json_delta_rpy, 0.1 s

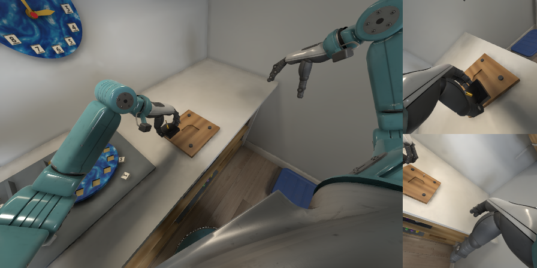R 401 -476 233, -1 0 -100, 100 7 -1, 96, tips 15 -12 123, 21 106 124, 4 106 125. L 522 -79 98, -1 1 -100, -41 91 1, 54, tips 16 -12 125, 21 -80 126, 4 -80 125. Base. Head -27 51. Camera 164 -35 487, 55 -29 -78, -46 -89 0

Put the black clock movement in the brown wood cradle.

{"right": {"position": {"x": 0.1, "y": -1.5, "z": 0.1}}, "left": {"position": {"x": 4.5, "y": -26.0, "z": -7.2}, "grip": 0.52}}
